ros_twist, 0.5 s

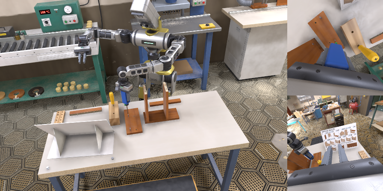R 502 -335 416, 84 41 -36, 43 -90 0, 20. L 532 -12 198, 0 -1 -100, -24 -97 1, 42. Base. Camera 1614 657 1194, -71 -35 -62, -39 92 -7

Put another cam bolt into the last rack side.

right_twist: {linear: {x: 0.000, y: 0.000, z: 0.000}, angular: {x: 0.00, y: 0.00, z: 0.00}}
right_gripper: {position: 0.020}
left_twist: {linear: {x: 0.000, y: 0.000, z: -0.003}, angular: {x: 0.00, y: 0.00, z: 0.00}}
left_gripper: {position: 0.032}
cmd_vel: {linear: {x: 0.000, y: 0.000}, angular: {z: 0.000}}
